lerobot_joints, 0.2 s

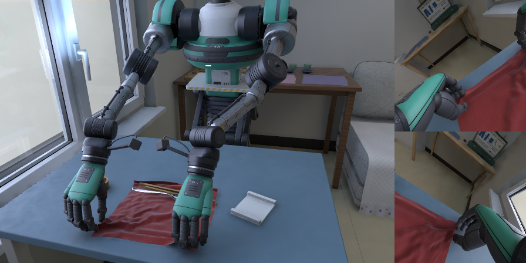R joints 68 1 -38 20 27 -42 16, 726 -139 21, -1 5 -100, 100 -1 -1, 16, tips 15 31 125, 21 64 126, 4 61 125, -12 61 121, -28 64 110. L joints 66 0 -50 27 27 -45 30, 712 78 20, 0 -5 -100, -100 -1 0, 17, tips 15 -31 124, 21 -63 125, 4 -63 125, -13 -61 122, -28 -64 109. Torso joints 263. Base. Camera 1180 264 478, -88 -29 -39, -30 95 -3
{"right_j1.pos": 68.2, "right_j2.pos": 1.0, "right_j3.pos": -37.6, "right_j4.pos": 19.7, "right_j5.pos": 27.1, "right_j6.pos": -42.0, "right_j7.pos": 16.1, "right_grip.pos": 17, "right_thumb_x.pos": 15.2, "right_thumb_y.pos": 31.1, "right_thumb_z.pos": 124.6, "right_index_x.pos": 20.9, "right_index_y.pos": 63.6, "right_index_z.pos": 126.1, "right_middle_x.pos": 3.7, "right_middle_y.pos": 60.6, "right_middle_z.pos": 125.5, "right_ring_x.pos": -12.3, "right_ring_y.pos": 61.0, "right_ring_z.pos": 121.3, "right_little_x.pos": -27.9, "right_little_y.pos": 63.8, "right_little_z.pos": 109.7, "left_j1.pos": 66.5, "left_j2.pos": -0.5, "left_j3.pos": -49.5, "left_j4.pos": 26.8, "left_j5.pos": 27.0, "left_j6.pos": -44.8, "left_j7.pos": 29.6, "left_grip.pos": 18, "left_thumb_x.pos": 15.1, "left_thumb_y.pos": -31.0, "left_thumb_z.pos": 124.1, "left_index_x.pos": 21.2, "left_index_y.pos": -63.0, "left_index_z.pos": 125.4, "left_middle_x.pos": 4.3, "left_middle_y.pos": -63.2, "left_middle_z.pos": 125.2, "left_ring_x.pos": -12.7, "left_ring_y.pos": -61.0, "left_ring_z.pos": 121.5, "left_little_x.pos": -27.8, "left_little_y.pos": -63.9, "left_little_z.pos": 109.4, "t1.pos": 263.3, "forward.pos": 0.0, "left.pos": 0.0, "turn_left.pos": 0.0}

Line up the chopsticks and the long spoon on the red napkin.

{"right_j1.pos": 68.2, "right_j2.pos": 1.0, "right_j3.pos": -37.6, "right_j4.pos": 19.7, "right_j5.pos": 27.1, "right_j6.pos": -42.0, "right_j7.pos": 16.2, "right_grip.pos": 19, "right_thumb_x.pos": 15.3, "right_thumb_y.pos": 29.1, "right_thumb_z.pos": 124.7, "right_index_x.pos": 21.5, "right_index_y.pos": 63.6, "right_index_z.pos": 125.3, "right_middle_x.pos": 3.6, "right_middle_y.pos": 62.7, "right_middle_z.pos": 125.6, "right_ring_x.pos": -12.3, "right_ring_y.pos": 62.8, "right_ring_z.pos": 121.2, "right_little_x.pos": -27.3, "right_little_y.pos": 65.8, "right_little_z.pos": 108.7, "left_j1.pos": 66.5, "left_j2.pos": -0.5, "left_j3.pos": -49.5, "left_j4.pos": 26.8, "left_j5.pos": 27.0, "left_j6.pos": -44.8, "left_j7.pos": 29.6, "left_grip.pos": 19, "left_thumb_x.pos": 15.1, "left_thumb_y.pos": -30.6, "left_thumb_z.pos": 124.9, "left_index_x.pos": 20.9, "left_index_y.pos": -63.3, "left_index_z.pos": 125.4, "left_middle_x.pos": 4.3, "left_middle_y.pos": -64.1, "left_middle_z.pos": 125.3, "left_ring_x.pos": -12.9, "left_ring_y.pos": -63.0, "left_ring_z.pos": 121.6, "left_little_x.pos": -27.3, "left_little_y.pos": -66.0, "left_little_z.pos": 108.8, "t1.pos": 263.4, "forward.pos": 0.1, "left.pos": -0.1, "turn_left.pos": 0.0}
